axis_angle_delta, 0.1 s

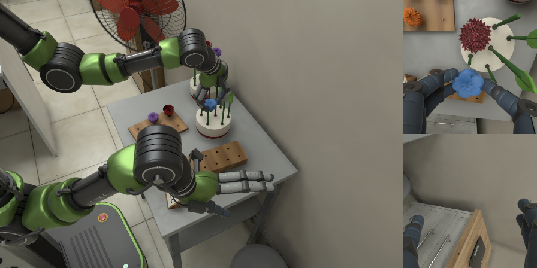R 447 -422 1067, 76 -42 -49, 43 -24 87, 126, tips 0 -75 146, 12 74 147, -12 74 147. L 620 -63 955, -2 0 -100, 100 -8 -2, 31, tips 0 24 145, 12 -24 146, -12 -24 147. Base. Camera 213 -594 1606, 36 52 -77, 83 -55 2

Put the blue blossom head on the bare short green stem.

right rotation: -0.48 -0.87 0.07 0.1; index: 0.0 0.0 0.0; middle: 0.0 0.0 0.0
left position: 0.0 0.9 -0.6; rotation: 0.47 -0.47 -0.75 0.7; gripper: 1.6; thumb: 0.0 -0.5 -0.1; index: 0.0 0.4 -0.1; middle: 0.0 0.4 -0.1
base: 0.0 0.0 0.0
